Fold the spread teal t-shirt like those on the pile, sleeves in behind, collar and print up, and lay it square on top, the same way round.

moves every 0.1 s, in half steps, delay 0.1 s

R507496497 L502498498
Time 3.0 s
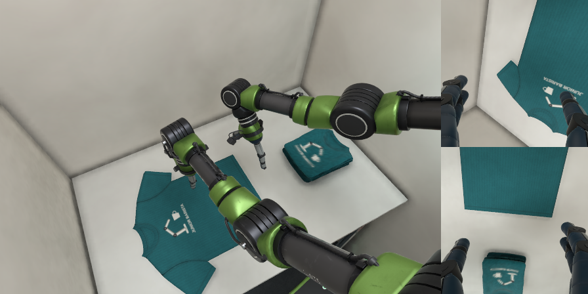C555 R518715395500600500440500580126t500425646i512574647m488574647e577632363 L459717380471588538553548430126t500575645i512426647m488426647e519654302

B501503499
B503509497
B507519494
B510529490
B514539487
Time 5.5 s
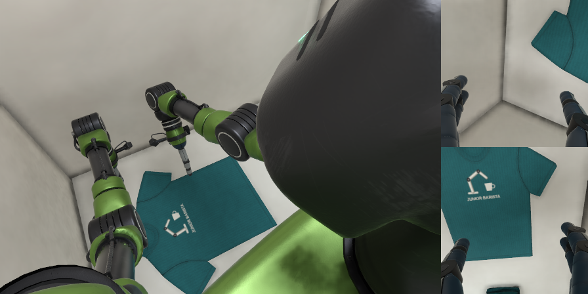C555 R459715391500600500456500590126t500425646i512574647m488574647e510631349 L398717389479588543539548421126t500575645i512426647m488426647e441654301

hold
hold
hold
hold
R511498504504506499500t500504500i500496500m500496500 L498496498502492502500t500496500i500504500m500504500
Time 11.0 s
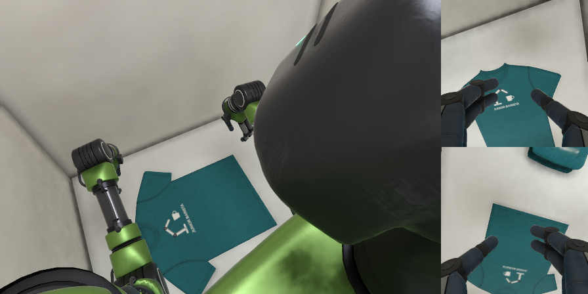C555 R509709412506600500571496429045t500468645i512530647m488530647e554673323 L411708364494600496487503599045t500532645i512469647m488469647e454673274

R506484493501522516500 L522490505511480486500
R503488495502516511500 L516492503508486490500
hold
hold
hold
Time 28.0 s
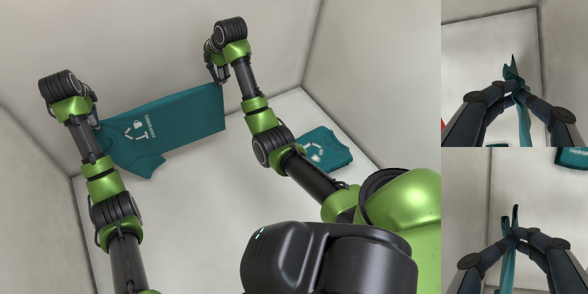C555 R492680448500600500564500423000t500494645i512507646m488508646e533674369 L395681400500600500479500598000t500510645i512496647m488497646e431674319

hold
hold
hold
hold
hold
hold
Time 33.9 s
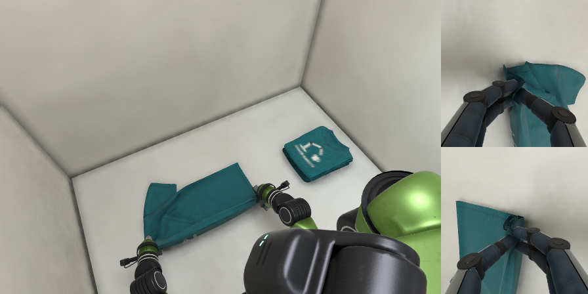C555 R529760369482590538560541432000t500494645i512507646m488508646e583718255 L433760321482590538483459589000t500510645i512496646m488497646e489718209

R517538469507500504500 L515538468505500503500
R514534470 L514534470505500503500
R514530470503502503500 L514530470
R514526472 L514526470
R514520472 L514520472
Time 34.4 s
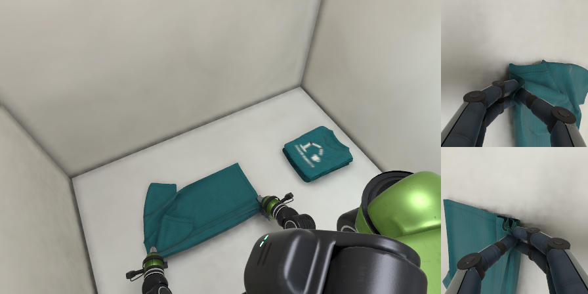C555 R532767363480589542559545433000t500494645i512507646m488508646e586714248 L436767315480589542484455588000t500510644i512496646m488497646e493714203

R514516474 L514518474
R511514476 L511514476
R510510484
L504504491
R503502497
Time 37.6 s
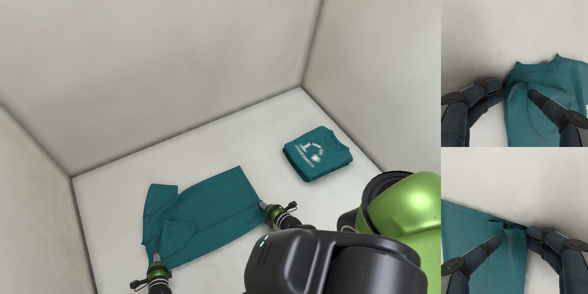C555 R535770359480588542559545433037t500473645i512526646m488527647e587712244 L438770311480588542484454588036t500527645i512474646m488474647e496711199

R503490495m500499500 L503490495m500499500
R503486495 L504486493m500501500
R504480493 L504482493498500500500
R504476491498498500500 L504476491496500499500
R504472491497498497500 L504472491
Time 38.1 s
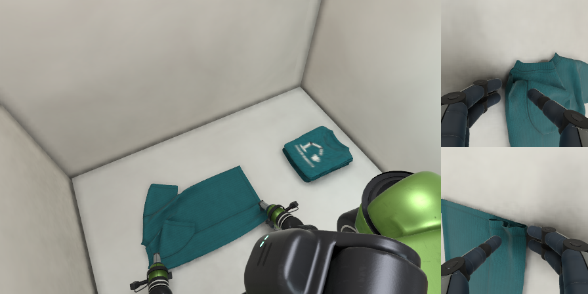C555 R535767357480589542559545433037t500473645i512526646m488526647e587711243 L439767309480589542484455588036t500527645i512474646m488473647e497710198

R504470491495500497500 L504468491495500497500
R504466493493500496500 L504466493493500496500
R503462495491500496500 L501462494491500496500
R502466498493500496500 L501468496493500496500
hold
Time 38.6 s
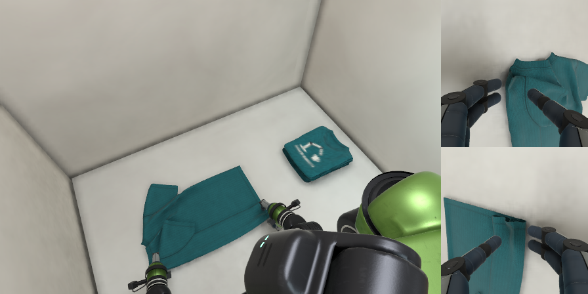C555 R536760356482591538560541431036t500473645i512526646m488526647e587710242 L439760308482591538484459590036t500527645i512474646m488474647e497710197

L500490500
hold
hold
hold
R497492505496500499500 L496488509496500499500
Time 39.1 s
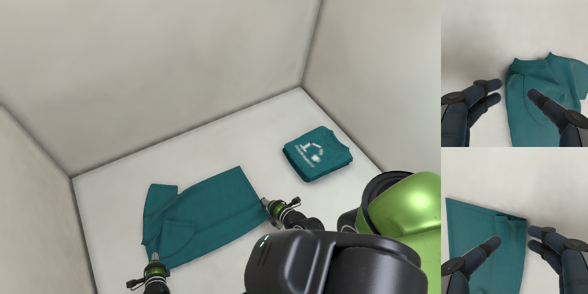C555 R536759356482591537560540431036t500473645i512526646m488526647e587710242 L440759308482591537483460590036t500527645i512474646m488474647e497710198

R494482511495500497500 L494478517493500496500
R490472518493500496500 L490466529491500496500
R489466524491500496500 L487458534489500494500
R487462530489500496500 L485454542487500493500
R485458534489500494500 L484448546485500493500
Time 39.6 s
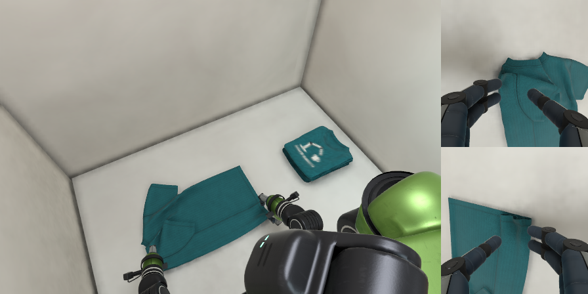C555 R534754359484593532561535429036t500473645i512526646m488526647e585714248 L438753312485594532482466592036t500527645i512474646m488474647e492715204

R482456537487500493500 L482448554483500492500
R479454541485500493500 L481446559483500492500
R478452544485500493500 L478444567481500492500
R477450548483500492500 L477444571481502492500
R475448550481500492500 L476444577480502490500
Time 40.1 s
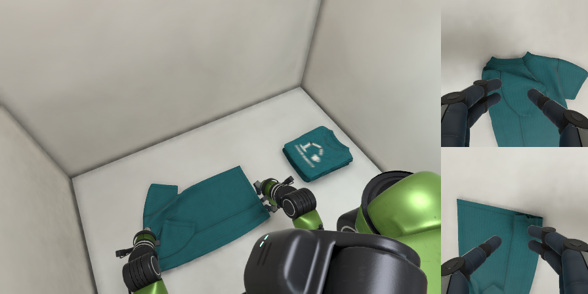C555 R530745368489597522563524426036t500473645i512526646m488526647e580722265 L434742325490598519481479596036t500527645i512474646m488474647e479724224

R474446554482500490500 L477448581480504490500
R474450556482500490500 L476454585481504492500
R473454558482500490500 L473462586483504492500
R473460558483500492500 L475470587485504493500
R471466557485500493500 L476476585489504494500
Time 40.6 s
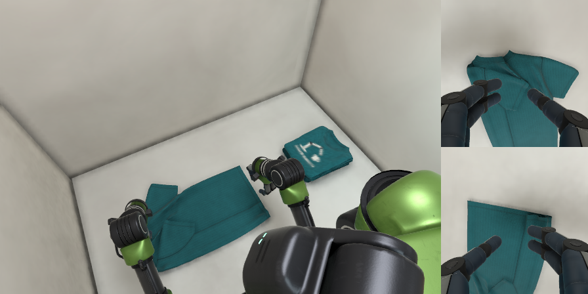C555 R526736378495599511564512424036t500473645i512526646m488526647e569727290 L429735341496600508483491598036t500527645i512474646m488474647e465726252

R472474555487500493500 L476482583491504496500
R472480555489500496500 L477486579493504496500
R474484554491500496500 L478488577493504496500
R475486552493500496500 L480490574
R475490550495500497500 L482492568496502499500
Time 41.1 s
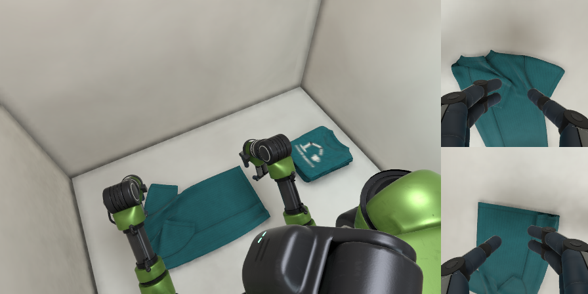C555 R520733389498600503564504423036t500473645i512526646m488526647e562725308 L425732357499600502485498599036t500527645i512474646m488474647e457722271

R478492544495500497500 L483494562496502499500
R481494539 L484496554
R485496532496500499500 L488496545
R490496520498500500500 L492498529
hold
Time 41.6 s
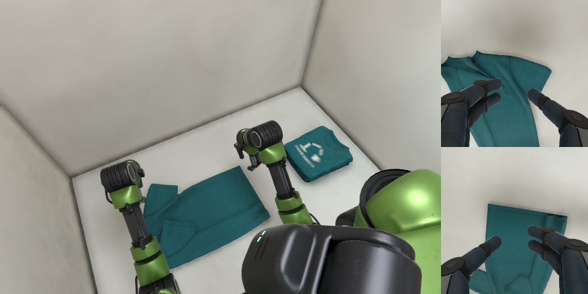C555 R516732397500600499564500423036t500473645i512526646m488526647e557723317 L422732368500600499486501599036t500527645i512474646m488474647e454718280

L499498504
hold
hold
R500500500
R500500500
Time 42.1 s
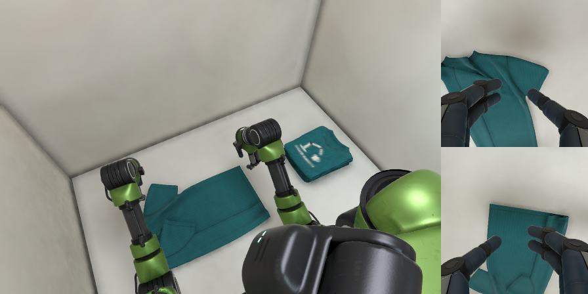C555 R516732397500600500564500423036t500473645i512526646m488526647e557723317 L422732368500600500486500599036t500527645i512474646m488474647e454718281

hold
L501498496
hold
hold
hold
hold
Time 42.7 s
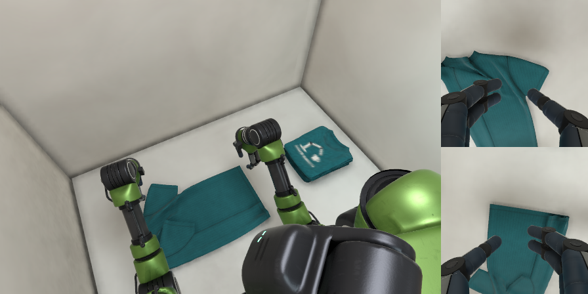C555 R516732397500600500564500423036t500473645i512526646m488526647e557723317 L422732368500600500486500599036t500527645i512474646m488474647e454718281

R500502502m500498499 L501502504500502500500t500498499i500501500m500503499
R497508505t500509498i500493499m500492498 L502506509t500490497i500507498m500509497
R494516511t500503500i500497500m500496500 L502514519500504500500t500497500i500502500m500503500
R489522514t500508498i500494499m500494499 L501520525500506500500t500490497i500508498m500508498
R486530519t500518494i500485496m500486496 L502528531500508500500t500503501i500499501m500498501
R485538523t500503500i500497500m500497500 L500534537500508500500t500503501i500499501
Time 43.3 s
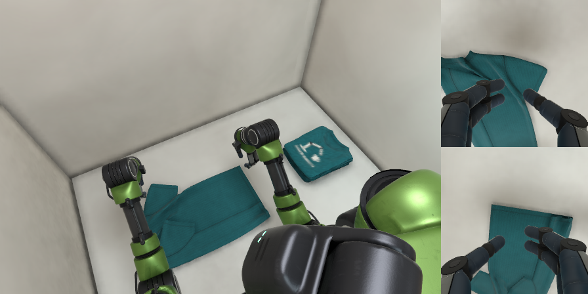C555 R514736400500600499564500423011t500487642i512515644m488514644e557722318 L422735372500600500490500599024t500520644i512479646m488480646e453717282

R484544525500500500500t500494502i500503501m500505501 L501540541500510500500
R484550525t500489504 L501546543500510500500
R482556525498500498500t500493502 L503554544498510500500
R483560523m500502501 L503558542500510500500
R486564519 L504562540500510500500
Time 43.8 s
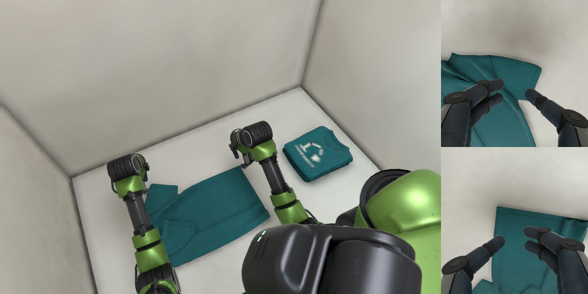C555 R511745405501600498564498423027t500477645i512521646m488522646e556722319 L422744380500600498496502600029t500524645i512477646m488477646e453715287

R488566516 L503564535500510500500
R491568514 L503568533500510500500
R492570510500500500500 L504568529500510500500
R492568509 L505570524
R495566505 L505568517500506500500
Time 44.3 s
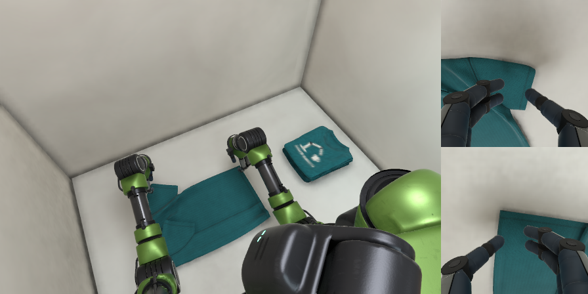C555 R509759408501600498564497423028t500477645i512521646m488522647e556722319 L423758387500600497502503600029t500524645i512477646m488477646e452713290

R497562503 L501564513
R498556502 L500560508
R500550500 L501552504
R500542498 L502546500
R500532498 L500534498
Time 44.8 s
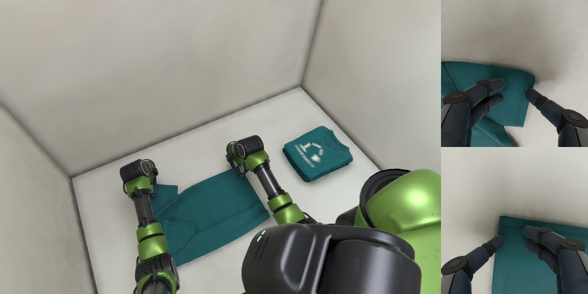C555 R508771409501600498564497423028t500477645i512521646m488522647e556722318 L423771389500600497504503600029t500524645i512477646m488477646e452712292

R500522498 L500526498
R500514498
R500506498
Lt500501501
hold
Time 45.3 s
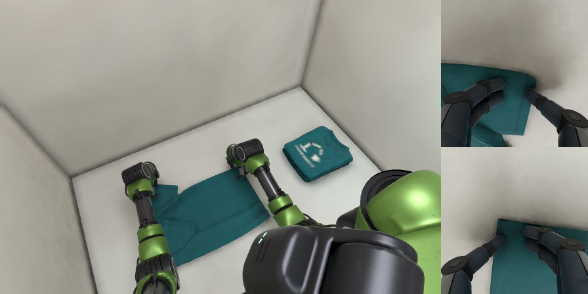C555 R508773409501600498564498423027t500478645i512522646m488522647e556722318 L423772389500600498504502600028t500523645i512477646m488477646e452712292

Ri500501501
Rt500499501 Lt500502501
Rt500504501i500496501m500495500 Lt500496500i500505500m500504500
Ri500495500
Rt500505500i500495500m500495500 Lt500496500i500505500m500504500
Rt500505500i500494500m500495500 Lt500496500i500505500m500504500
Rt500505500i500495500m500495500 Li500505500m500504500
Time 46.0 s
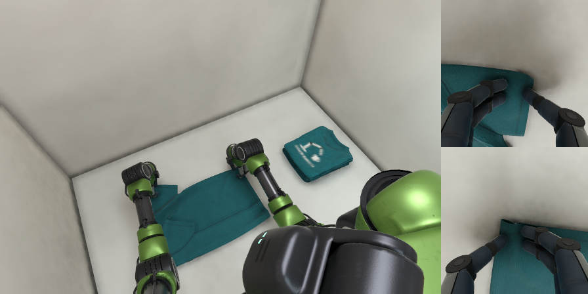C555 R508773409501600499564498423015t500484645i512516647m488516647e556722318 L423773390500600498504502600018t500518645i512483647m488482646e452712292

Rt500505500i500495500m500495500 Lt500497501i500505500m500504500
Rt500505500i500495500m500495500 Lt500497501i500505500m500504500
Rt500504500i500495500m500495500 Lt500497500i500505500m500504500
Rt500504500i500495500m500495500 Lt500496500i500505500m500504500
Rt500504500i500495500m500495500 Lt500496500i500505500m500504500
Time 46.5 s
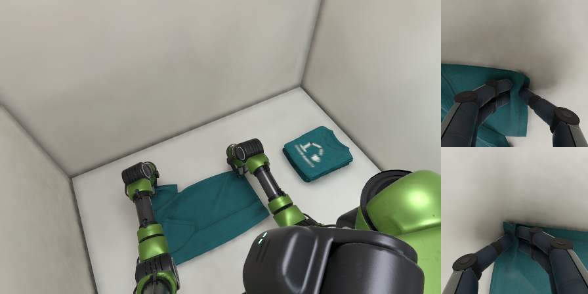C555 R508773409501600498564498423003t500490645i512509646m488510647e556722318 L423773389500600498504502600008t500513645i512489647m488487646e452712292

Rt500504500i500495500m500495500 Lt500496501i500505500m500504501
Rt500504500i500495500m500495500 Lt500496501i500505500m500504501
Rt500501500i500495500m500494500 Lt500496500i500506500m500505500
Rt500500499i500494500m500494500 Lt500495500i500506500m500506500
Rt500502499i500498499m500497499 Lt500494499i500507499m500507499
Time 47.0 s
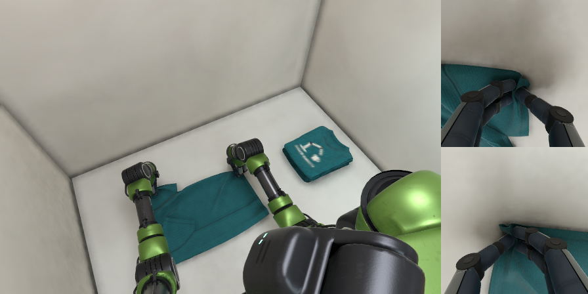C555 R508772409501600498564498423000t500490646i512504648m488505648e556722318 L423772389500600498504502600000t500509646i512494648m488493648e452711292

Rt500515493i500489494m500489494 Lt500499499m500507499
Rt500527485i500481489m500480489 Lt500492497i500508497m500507497
Rt500534477i500474484m500474484 Lt500480489i500517491m500516492
Rt500532478 Lt500469481i500526485m500524486
Rt500531479 Lt500466477i500528483m500526484
hold
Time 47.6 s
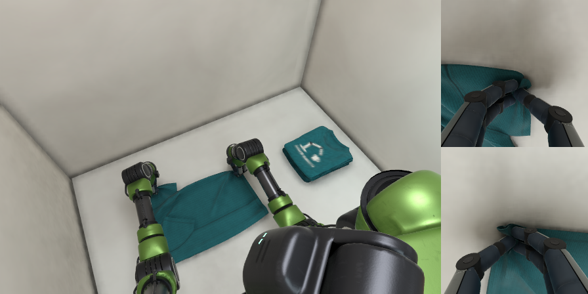C555 R508773409501600498564498423000t500493644i512504646m488504646e556722318 L423772389500600498504502600000t500507645i512497647m488496647e452711292

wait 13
R500502498 L501500496500500500500
R500498498500500500500 L500494498
R500494498502500500500 L500488500502500500500
R502488498 L500480502
R503484497502500502500 L500474502504500501500
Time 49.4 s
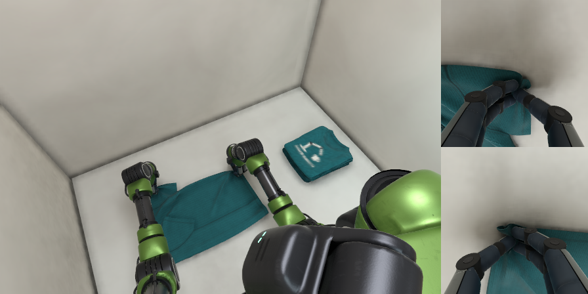C555 R508772409501600499564498423000t500493644i512504646m488504646e556722318 L423772390500600498504502600000t500506645i512497647m488496646e452712291

R503482497502500502500 L499472504
R503484497 L499476504
R501486496 L499480506
L499486504
hold
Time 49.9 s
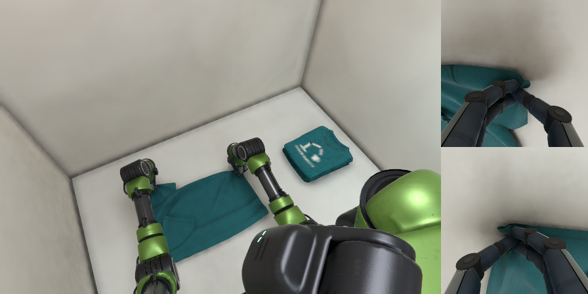C555 R509770409500600499564500423000t500493644i512504646m488504646e556722317 L423767391499600500504500600000t500506645i512497647m488496646e452711292

hold
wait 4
R501498496
hold
hold
hold
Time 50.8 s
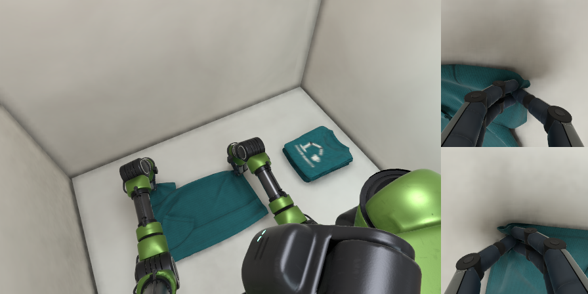C555 R509769408500600499564500423000t500493644i512504646m488504646e557723317 L422767391500600500504500600000t500506645i512497647m488496646e452711292

hold
R502496498502500500500 L501490494
R502494498 L502480490502500500500
R503492497504500501500 L505472487
R503490497 L505466485504500501500
R501490494503500503500 L508462481504500501500
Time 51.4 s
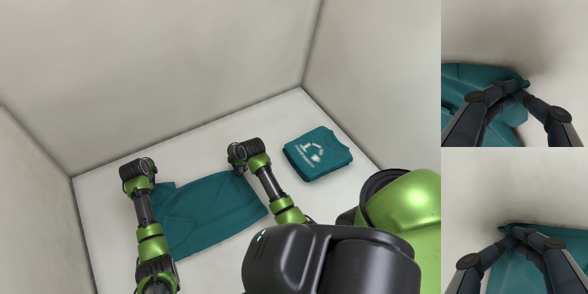C555 R509768408500600501564501423000t500493644i512504646m488504646e557723316 L423763389499600501504499600000t500506645i512497647m488496646e452713290

R501490494503500503500 L509460477506500501500
R504490493505500503500 L512460474505500503500
R504488493507500504500 L514460470505500503500
R504486491507500504500 L515460466505500503500
R504486489509500504500 L519462461507500504500
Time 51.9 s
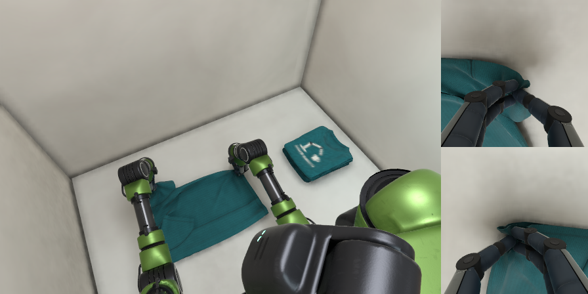C555 R509766407497600505564505423000t500493644i512504646m488504646e558724314 L425755384497600505504495600000t500506645i512497647m488496646e455716284

R507486487509500504500 L522462456509500504500
R508486483511500504500 L523464450511500504500
R510486484511500506500 L526468444511500506500
R510488482511500506500 L527474442511500506500
R510490482511500506500 L529480441511500506500
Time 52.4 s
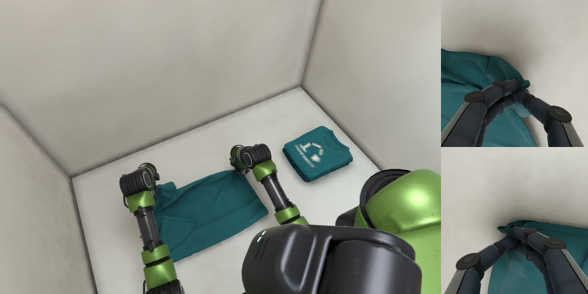C555 R510764405494599511564512424000t500493644i512504646m488504646e561725308 L429749376494599512504488599000t500506645i512497647m488496646e459721273

R510492480513500505500 L529484441511500504500
R508494479513500505500 L529488439511500504500
R509494477513500505500 L529490439511500504500
R511498478513500507500 L530496437513500507500
R511500478513500507500 L530502437513500507500
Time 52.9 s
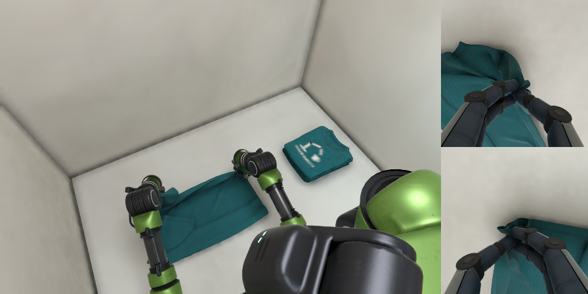C555 R512763401490597521563522425000t500493644i512504646m488504646e565726300 L435747363490597521505479598000t500506645i512497647m488496646e464725258

R511504478515500507500 L531510439515500507500
R510504480515500507500 L531516439515500507500
R510506480515500507500 L529522441515500507500
R510506480515500507500 L527526442515500507500
R508508481515500507500 L526532446515500507500
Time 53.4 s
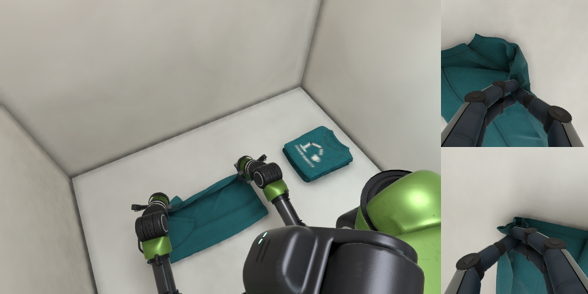C555 R514764397485594530562532428000t500493644i512504646m488504646e569727291 L441751352485594530506470595000t500506645i512497647m488496646e470727240

R508508483515500507500 L525538450513500507500
R508510483515500507500 L522540454513500507500
R507510485513500507500 L521542459511500506500
R507510487511500504500 L518540463511500504500
R506508489509500504500 L515538468509500504500
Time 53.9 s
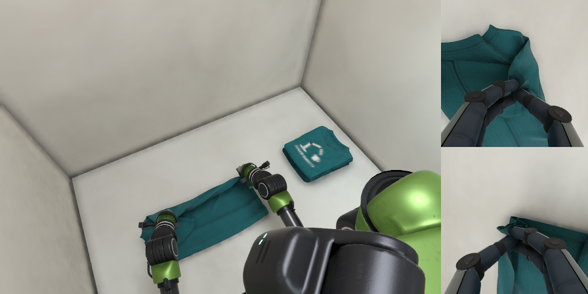C555 R515766395482591538560541431000t500494644i512504646m488504646e572726284 L444758344482591537507463593000t500506645i512497647m488497646e474725224

R504508491507500504500 L512534472507500504500
R504508491 L511532478505500503500
R504508493503500503500 L510528482505500503500
R504506493503500503500 L508526483
R503504495 L507524487
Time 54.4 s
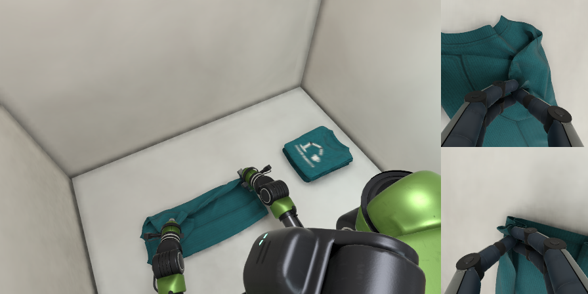C555 R516767393480589541559545433000t500494644i512504646m488504646e574726280 L447765340480589541508459591000t500506645i512497647m488497646e475723217

R503504497 L504520489502500500500
R500502498502500500500 L504514493502500500500
hold
R500500498
hold
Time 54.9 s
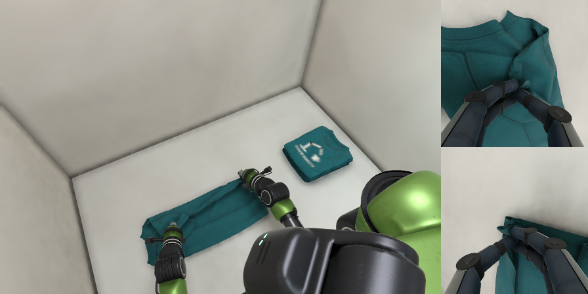C555 R516768393479588542559545433000t500494644i512504646m488504646e574726280 L447767339480588542508459591000t500506645i512497647m488497646e475722215

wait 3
R503502497502500500500 L503502495502500502500
R504504493503500503500 L506504489503500503500
R506506489507502504500 L507508485507500504500
R507506487509502504500 L508508483509500504500
R504506489509500504500 L507506485509500504500
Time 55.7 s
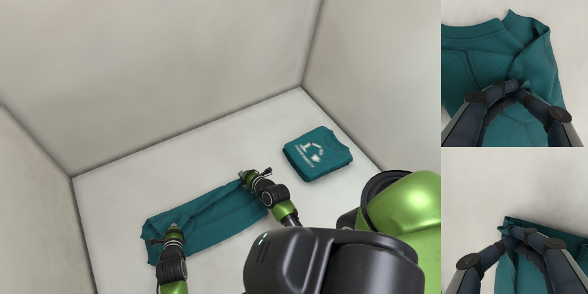C555 R516769392479587544558548434000t500494644i512504646m488504646e575725277 L448768338478587544509457590000t500506645i512497647m488497646e475721212

R504504493507500504500 L507504487507500504500
hold
hold
R500500498502500500500 L500500498
hold
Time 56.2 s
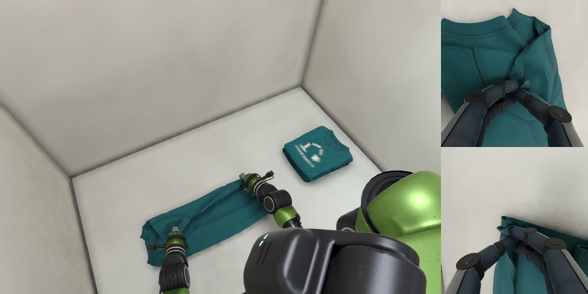C555 R517770391477585547557551436000t500494644i512504646m488504646e576725276 L449768336477585547509454588000t500506645i512497647m488497646e475720210

R500498498
hold
Ri500475485
Rt500524485i500481489m500481489 Lt500475483i500521487m500519488
Rt500505495i500499496m500499496 L500498498t500494494i500502495m500501496
R500496498t500486501i500516500m500515500 L500496498t500514500i500484499m500484500
R500494498498500500500t500481502i500520501m500519501 L501494496t500519502i500480501m500480501
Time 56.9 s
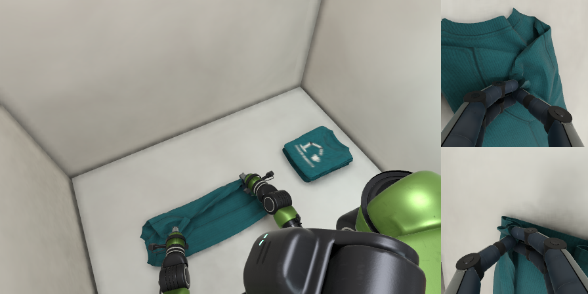C555 R517769391477585548557551436000t500493643i512506645m488506645e576725275 L448768336477585547510454588000t500506643i512495645m488495645e475720210

R501492496t500479503i500521502m500521502 L503492497t500522503i500478502m500479502
R503492495t500489501i500510501m500511501 L503492495498500500500t500511501i500489501m500489501
R504492493t500497500i500503500m500503500 L503492495t500503500i500496500m500497500
R504492493t500501500i500499500 L504492493i500501500
R504492491498500500500 L504492491498500500500
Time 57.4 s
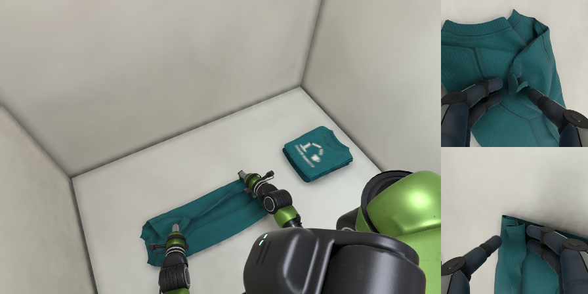C555 R517768390477585547557551436034t500474645i512525647m488525647e576725275 L449767335477585547509454588034t500526645i512475647m488475647e475720209

R507490487 L507490487t500499500
R507486485497500497500 L507486485498500498500
R510480482497500497500 L510482482497500497500
R510476482495500497500 L510476480495500497500
R510472480495500497500 L510472480495500497500
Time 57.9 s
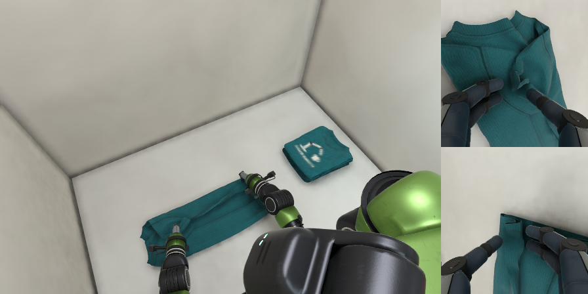C555 R518766388478586545558549435033t500475646i512524647m488524647e577724273 L450765333478586545509455589032t500525645i512476647m488476647e475719207

R510468482493500496500 L508468481493500496500
R508464483493500496500 L508464483493500496500
R507462487493500496500 L507462487493500496500
R504462491493500496500 L506462489493500496500
R504470493 L504470493493500496500
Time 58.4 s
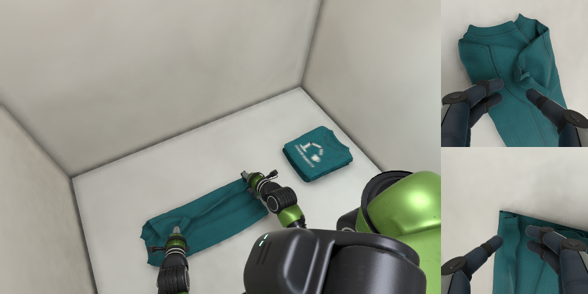C555 R520759385480589541559544433033t500475646i512524647m488524647e578724272 L452758329480589541508459591032t500525645i512476647m488476647e475718205

R503480497496500499500
L500492498
hold
L500498500
hold
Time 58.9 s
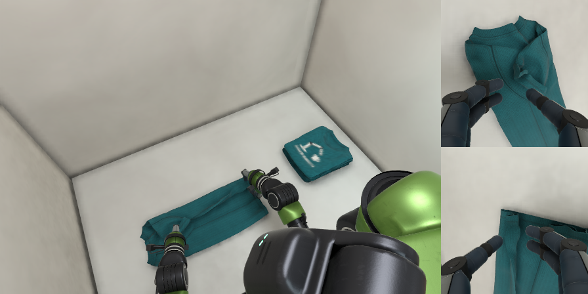C555 R520756384481590539559542432033t500475646i512524647m488524647e577724272 L452755329481590539507462592032t500525645i512476647m488476647e475719206

hold
L500500502498500500500t500502500i500498500m500499500
R500500498 L497500503496502499500t500510500i500490500m500490500
L492500509490502498500t500518500i500482500m500482500
L489502512485502495500t500524500i500475500m500475500
L484502517479504493500t500520500i500479500m500479500
L481504521473504490500t500513500
